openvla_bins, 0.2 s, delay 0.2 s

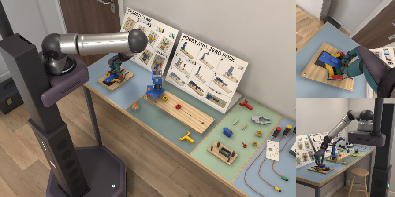R -193 -163 1836, 3 70 71, -67 -51 54, 14, tips 14 32 124, 24 61 126, 6 61 125, -10 42 57, -22 42 52. Base. Camera 1248, -3 -70 -72

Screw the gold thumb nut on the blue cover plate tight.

128 127 128 129 183 184 0 128 128 128 128 128 128 128 128 128 128 128 128 128 128 128 128 128 128
